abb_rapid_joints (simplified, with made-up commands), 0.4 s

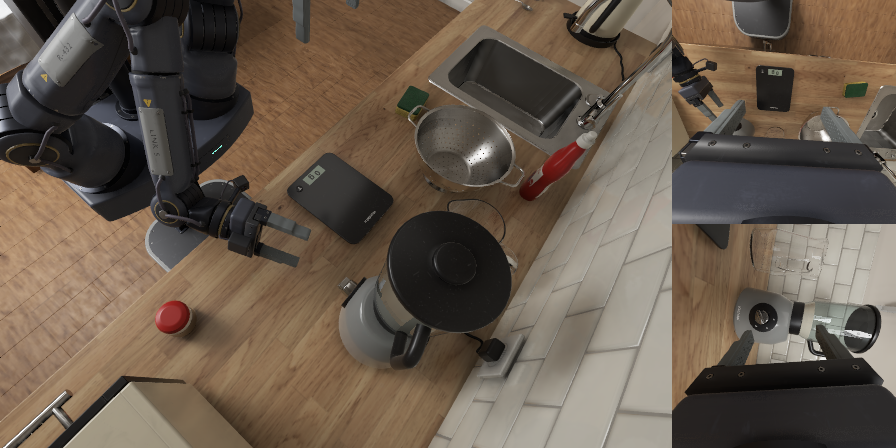R joints -61 69 -59 127 -6 -72 115, 540 -40 152, 91 38 -15, 6 25 97, 90. L joints -25 7 -4 76 -19 103 18, 388 208 400, 0 0 -100, 0 100 0, 110. Torso joints 589. Camera 702 -204 732, -22 38 -90, 77 63 8
T_ROB_R: MoveAbsJ [-60.9,69.4,-59.2,127.4,-6.1,-72.4,114.7], v10, fine, tool0;
T_ROB_R: g_MoveTo 90.1;
T_ROB_L: MoveAbsJ [-25.0,7.0,-3.8,76.4,-18.7,103.5,17.9], v10, fine, tool0;
T_ROB_L: g_MoveTo 110.0;
Set_torso [589.5];

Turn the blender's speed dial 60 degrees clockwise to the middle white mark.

Stop;
